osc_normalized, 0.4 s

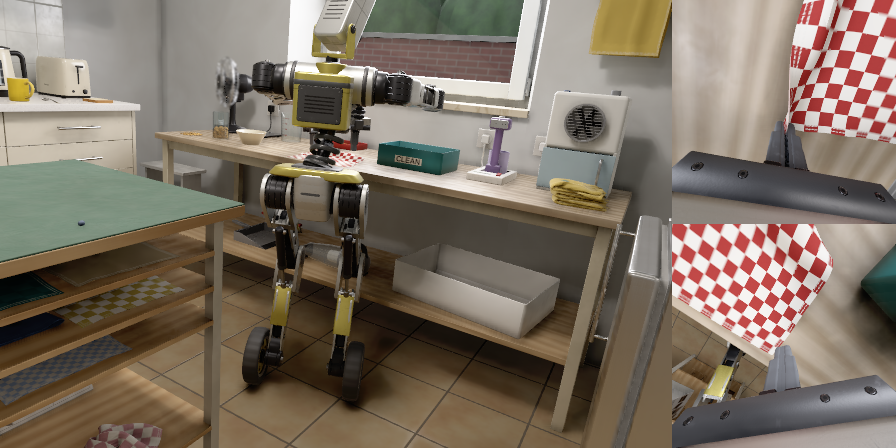R 367 -60 855, 0 0 -100, 48 -88 0, 0. L 614 154 803, -2 -3 -100, -92 39 0, 2. Base. Camera -1658 -289 1121, 95 13 -28, 16 -98 8

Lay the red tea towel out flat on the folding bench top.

[0.165, 0.090, 0.165, 0.002, 0.002, 0.210, 1.00, 0.000, 0.000, 0.000, 0.000, 0.000, 0.000, 1.00, 0.000, 0.000, 0.000]
